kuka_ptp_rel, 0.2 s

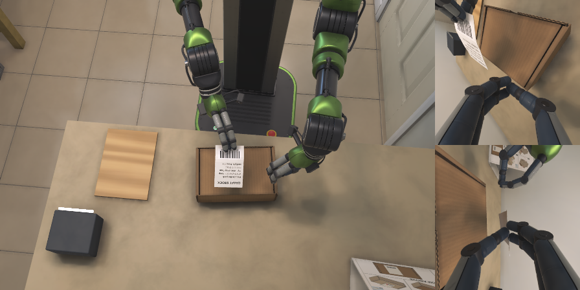R joints -20 -13 110 4 -59 -7, 541 -29 172, 88 43 -21, 19 10 98, 0, tips 0 -6 146, 12 7 147, -12 7 146. L joints -5 16 89 -1 -105 -59, 602 102 149, 29 -57 -77, -34 69 -64, 0, tips 0 6 145, 12 -2 146, -12 -2 146. Torso joints 781. Base. Camera 947 14 1193, -37 -7 -93, -13 99 -2

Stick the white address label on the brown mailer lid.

R: PTP_REL {A1 0.47, A2 1.58, A3 -2.92, A4 0.98, A5 -1.97, A6 -0.28}
L: PTP_REL {A1 -3.12, A2 0.61, A3 -2.19, A4 -0.01, A5 1.54, A6 3.13}
